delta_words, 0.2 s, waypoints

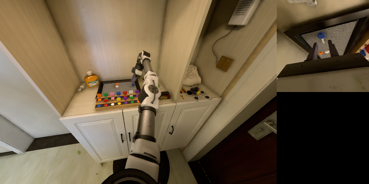R -49 409 674, -43 90 -7, 15 0 -99, 34. Base. Head -12 38. Camera 458, 0 61 79, 100 0 0

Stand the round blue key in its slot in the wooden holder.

R right 1 down 1 tipaway 0 B500500500 E500500
